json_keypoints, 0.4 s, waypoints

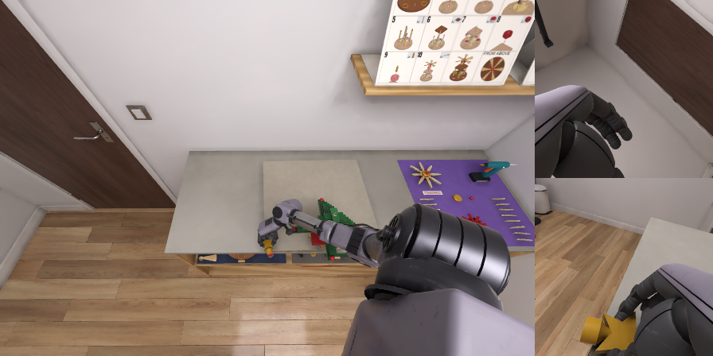R 322 -287 32, -25 32 -91, 87 49 -7, 12, tips 14 27 124, 22 66 125, 5 44 72, -11 40 64, -27 38 57. L 478 295 445, 69 8 -72, -73 12 -67, 42, tips 15 -18 124, 23 -76 125, 5 -75 125, -13 -76 122, -34 -76 109. Base. Head -60 58. Camera 194 -60 994, 27 -46 -84, -87 -50 0
{"right": {"points": [351.8, -325.4, 141.3, 307.6, -294.9, 32.8, 335.7, -279.0, 30.6], "thumb": [13.5, 27.4, 123.7], "index": [22.1, 65.6, 124.8], "middle": [5.0, 43.7, 71.7], "ring": [-11.4, 40.3, 63.8], "little": [-27.1, 37.7, 57.0]}, "left": {"points": [395.6, 285.3, 531.7, 455.2, 298.9, 423.8, 500.5, 291.1, 465.9], "thumb": [15.2, -18.1, 124.2], "index": [23.1, -75.6, 125.2], "middle": [5.0, -75.3, 125.1], "ring": [-13.4, -76.3, 121.8], "little": [-34.2, -76.5, 109.4]}, "base": [0.0, 0.0, 0.000], "head": [-1.051, 1.006]}

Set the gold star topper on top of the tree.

{"right": {"points": [354.6, -329.0, 161.8, 315.8, -295.5, 52.9, 333.2, -285.7, 51.5], "thumb": [21.2, 66.8, 105.6], "index": [19.1, 27.3, 104.3], "middle": [5.0, 43.7, 67.0], "ring": [-11.4, 40.3, 59.4], "little": [-27.1, 37.6, 53.9]}, "left": {"points": [395.7, 285.3, 531.7, 455.3, 298.9, 423.9, 500.6, 291.1, 465.9], "thumb": [15.3, -18.0, 124.2], "index": [22.9, -75.2, 125.2], "middle": [5.0, -74.8, 125.3], "ring": [-13.7, -76.0, 121.7], "little": [-34.4, -76.3, 109.5]}, "base": [-0.1, 0.0, 0.000]}
